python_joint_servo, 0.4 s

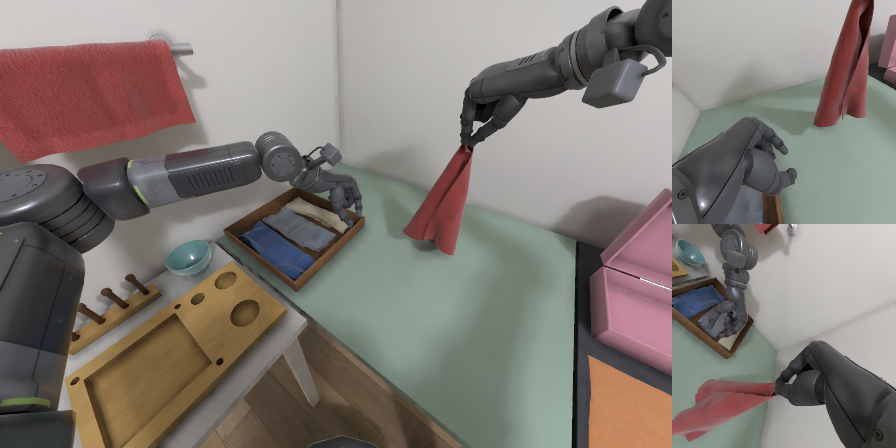R joints 116 42 -72 91 93 -67 -11, 592 -126 1110, 39 2 -92, 48 85 23, 0, tips 14 42 125, 18 51 126, 6 45 63, -10 43 56, -22 42 51. L joints 113 42 -99 95 98 -45 39, 576 69 924, -16 -39 -91, -92 38 0, 13, tips 15 -28 124, 15 -66 125, 7 -44 74, -10 -41 66, -21 -39 60. Torso joints 174. Base. Head 12 32. Camera 171 18 1262, 73 17 -66, 20 -98 -4
right.servo_j([2.032, 0.733, -1.248, 1.581, 1.615, -1.161, -0.196])
right.gripper.move(0.000)
right.move_thumb(0.014, 0.042, 0.125)
right.move_index(0.018, 0.051, 0.126)
right.move_middle(0.006, 0.045, 0.063)
right.move_ring(-0.010, 0.043, 0.056)
right.move_little(-0.022, 0.042, 0.051)
left.servo_j([1.968, 0.725, -1.725, 1.655, 1.718, -0.786, 0.679])
left.gripper.move(0.013)
left.move_thumb(0.015, -0.028, 0.124)
left.move_index(0.015, -0.066, 0.125)
left.move_middle(0.007, -0.044, 0.074)
left.move_ring(-0.010, -0.041, 0.066)
left.move_little(-0.021, -0.039, 0.060)
torso.move(0.174)
base.move(0.000, 0.000, 0.000)
head.move(0.202, 0.550)

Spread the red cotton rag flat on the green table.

right.move_thumb(0.017, 0.065, 0.116)
right.move_index(0.021, 0.029, 0.115)
right.move_ring(-0.011, 0.043, 0.056)
right.move_little(-0.021, 0.041, 0.052)
left.move_index(0.015, -0.067, 0.125)
left.move_little(-0.021, -0.039, 0.059)
